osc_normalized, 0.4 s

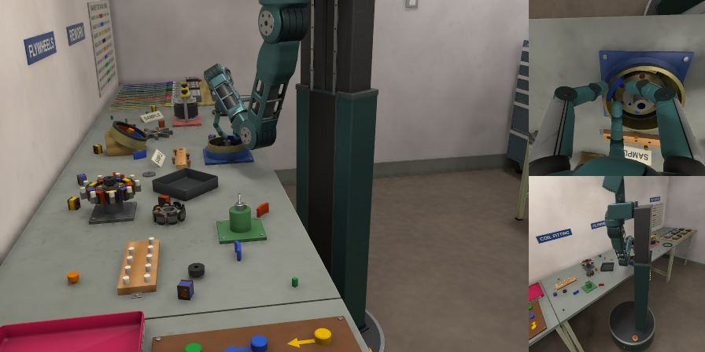R -18 -396 850, -12 -7 -99, 85 50 -14, 32, tips 0 -24 152, 21 12 152, -21 12 152. Base. Camera 965 1040 1321, -58 -74 -34, -78 62 -2

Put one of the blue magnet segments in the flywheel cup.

[-0.036, -0.021, 0.062, 0.000, 0.000, 0.000, 0.58, 0.000, 0.000, 0.000, -0.007, 0.000, 0.000, 0.007, -0.006, -0.002, 0.000, 0.000, 0.000]
